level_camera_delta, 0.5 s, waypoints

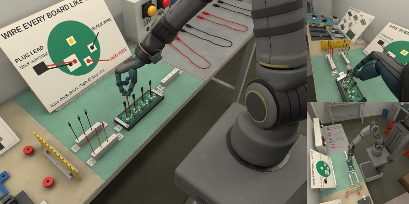R -104 511 519, -7 91 -41, -99 -1 15, 0, tips 13 33 104, 14 46 106, 5 37 58. Base. Camera 635, -3 73 68, 100 4 0

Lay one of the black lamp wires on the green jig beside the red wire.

R501502499t500504499i500497499m500500501 B500500500
